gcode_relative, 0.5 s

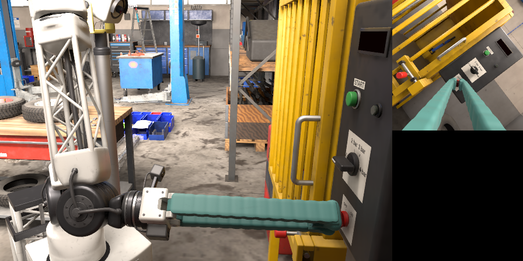R 817 180 1000, 71 70 0, 48 -49 72, 10. Camera 1057 -297 1304, -74 61 -29, 64 77 0

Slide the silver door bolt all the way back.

G91 G1 X-0.3 Y1.0 Z-0.6 A0.9 B1.0 C0.0 S28.2
